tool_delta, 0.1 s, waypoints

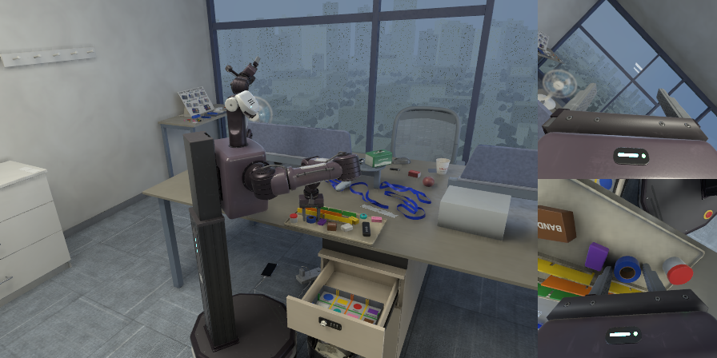R 158 847 1560, 1 99 13, -100 0 1, 55. L -101 180 1940, 21 -30 93, 66 -65 -36, 110. Base. Camera 1179, -2 38 93, 100 5 0

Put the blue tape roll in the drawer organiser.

R500500500500500500496 L500500500499500500500 B500500500
